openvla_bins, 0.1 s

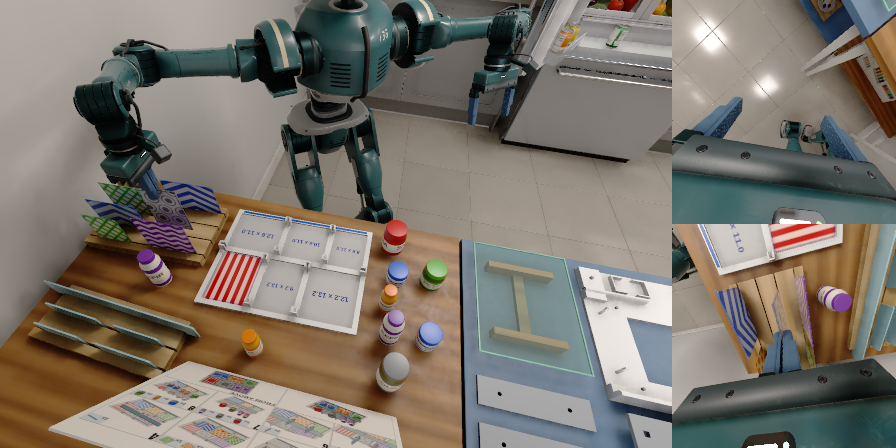R -387 -68 707, -3 62 78, -18 77 -62, 1. L 427 -303 929, 9 81 59, -90 32 -29, 110. Base. Camera 710, 3 -62 -78

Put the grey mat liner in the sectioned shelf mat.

129 119 114 122 126 129 0 128 128 128 128 128 128 255 128 128 128
